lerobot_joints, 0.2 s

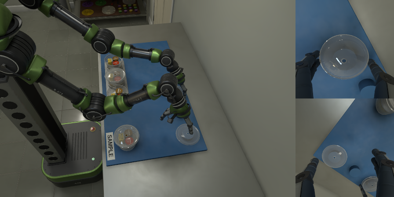R joints 10 31 91 -21 -88 -152, 663 -360 147, 0 0 -100, -73 69 0, 126, tips 0 -75 145, 12 74 147, -12 74 146. L joints -23 49 41 14 -52 158, 736 -82 42, -1 -1 -100, 77 -64 0, 116, tips 0 66 147, 12 -67 148, -12 -67 148. Torso joints 629. Base. Camera 425 -849 985, 12 61 -78, 99 -17 2
{"right_j1.pos": 9.6, "right_j2.pos": 31.2, "right_j3.pos": 91.5, "right_j4.pos": -21.0, "right_j5.pos": -87.7, "right_j6.pos": -151.9, "right_grip.pos": 100, "right_thumb_x.pos": 0.0, "right_thumb_y.pos": -74.7, "right_thumb_z.pos": 145.0, "right_index_x.pos": 11.5, "right_index_y.pos": 74.0, "right_index_z.pos": 146.5, "right_middle_x.pos": -11.5, "right_middle_y.pos": 73.8, "right_middle_z.pos": 146.5, "left_j1.pos": -23.1, "left_j2.pos": 49.2, "left_j3.pos": 40.9, "left_j4.pos": 14.1, "left_j5.pos": -52.1, "left_j6.pos": 158.4, "left_grip.pos": 92, "left_thumb_x.pos": 0.0, "left_thumb_y.pos": 65.8, "left_thumb_z.pos": 147.0, "left_index_x.pos": 11.5, "left_index_y.pos": -67.3, "left_index_z.pos": 147.6, "left_middle_x.pos": -11.5, "left_middle_y.pos": -67.0, "left_middle_z.pos": 147.5, "t1.pos": 629.1, "forward.pos": 0.0, "left.pos": 0.0, "turn_left.pos": 0.0}

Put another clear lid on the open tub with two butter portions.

{"right_j1.pos": 9.6, "right_j2.pos": 31.1, "right_j3.pos": 91.6, "right_j4.pos": -21.0, "right_j5.pos": -87.8, "right_j6.pos": -151.9, "right_grip.pos": 100, "right_thumb_x.pos": 0.0, "right_thumb_y.pos": -74.7, "right_thumb_z.pos": 145.1, "right_index_x.pos": 11.5, "right_index_y.pos": 73.9, "right_index_z.pos": 146.6, "right_middle_x.pos": -11.5, "right_middle_y.pos": 73.8, "right_middle_z.pos": 146.5, "left_j1.pos": -22.8, "left_j2.pos": 46.2, "left_j3.pos": 48.6, "left_j4.pos": 13.5, "left_j5.pos": -56.7, "left_j6.pos": 159.5, "left_grip.pos": 80, "left_thumb_x.pos": 0.0, "left_thumb_y.pos": 56.9, "left_thumb_z.pos": 149.6, "left_index_x.pos": 11.5, "left_index_y.pos": -59.3, "left_index_z.pos": 149.4, "left_middle_x.pos": -11.5, "left_middle_y.pos": -58.9, "left_middle_z.pos": 149.4, "t1.pos": 629.1, "forward.pos": 0.0, "left.pos": 0.1, "turn_left.pos": 0.0}
